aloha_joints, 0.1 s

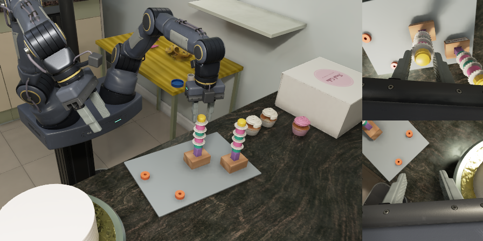R joints -40 23 -58 71 24 74 125, 552 -241 301, 38 29 -88, 61 -79 0, 54. L joints -25 52 -17 40 -6 93 -15, 607 87 198, 0 0 -100, 49 87 0, 36. Torso joints 533. Camera 1161 -596 786, -56 60 -57, 70 71 6
[-0.442, 0.916, -0.293, 0.703, -0.107, 1.630, -0.266, 0.33, -0.703, 0.408, -1.018, 1.233, 0.414, 1.293, 2.176, 0.50, 0.533]

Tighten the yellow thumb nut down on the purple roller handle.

[-0.479, 0.930, -0.409, 0.700, -0.016, 1.629, 0.177, 0.33, -0.703, 0.408, -1.018, 1.233, 0.414, 1.293, 2.176, 0.50, 0.533]
